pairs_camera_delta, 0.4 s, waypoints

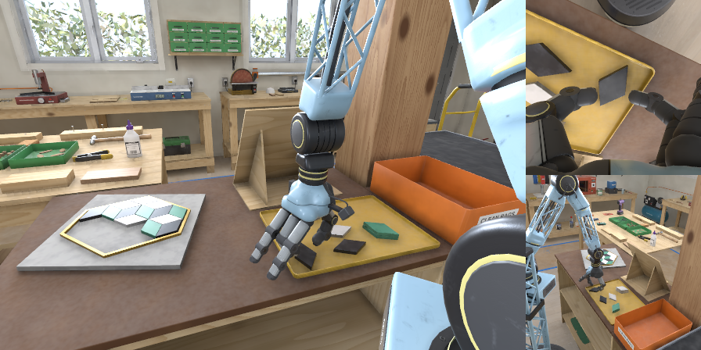R 102 171 661, -1 92 40, -80 23 -55, 46, tips 0 -36 158, 30 125 157, 0 33 160, -30 125 157. Base. Camera 1329, 1 -92 -39

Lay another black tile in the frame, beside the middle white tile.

position x=+0 y=+16 z=+9 rotation rx=+0.0 ry=-1.9 rz=-0.8 grip=-7 thumb thumb_x=+0 thumb_y=+3 thumb_z=+0 index index_x=+0 index_y=+0 index_z=+0 middle middle_x=+0 middle_y=-5 middle_z=+0 ring ring_x=+0 ring_y=-1 ring_z=+1 | base forward=+0 left=+0 turn_left=+0.0
